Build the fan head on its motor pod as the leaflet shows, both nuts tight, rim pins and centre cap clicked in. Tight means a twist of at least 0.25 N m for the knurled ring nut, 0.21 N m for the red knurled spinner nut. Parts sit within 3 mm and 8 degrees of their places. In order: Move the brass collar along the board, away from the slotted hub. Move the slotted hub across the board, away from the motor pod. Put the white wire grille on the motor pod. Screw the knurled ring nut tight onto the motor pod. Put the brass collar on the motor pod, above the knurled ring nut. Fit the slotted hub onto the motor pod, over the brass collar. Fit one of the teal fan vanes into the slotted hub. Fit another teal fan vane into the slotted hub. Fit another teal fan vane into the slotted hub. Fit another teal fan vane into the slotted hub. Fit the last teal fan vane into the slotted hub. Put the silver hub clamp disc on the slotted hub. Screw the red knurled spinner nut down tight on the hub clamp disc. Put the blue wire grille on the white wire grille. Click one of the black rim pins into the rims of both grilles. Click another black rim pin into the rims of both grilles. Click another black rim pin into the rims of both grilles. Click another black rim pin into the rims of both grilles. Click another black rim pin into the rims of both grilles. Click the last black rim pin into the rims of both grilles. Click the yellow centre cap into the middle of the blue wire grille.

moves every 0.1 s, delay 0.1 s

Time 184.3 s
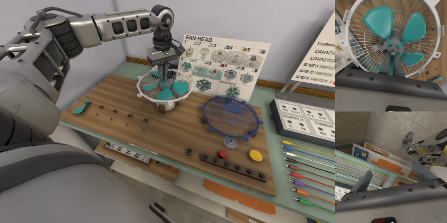C547 R600557217500600500404500471110e597521148 L496577373499600501416500446010e435525335 E532547

hold
hold
L500501500500500500510
L500501500500500500507
hold
hold
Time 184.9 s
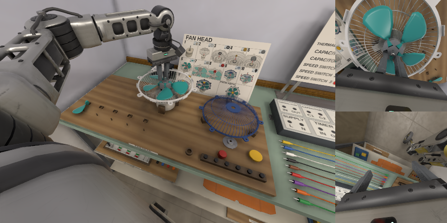C547 R600557217500600500404500471110e597521148 L496577373499600502416500446018e435525335 E532547

L500493500
L500481500
L495470499500496500500
L485467499500489500500
L471479499500481500500
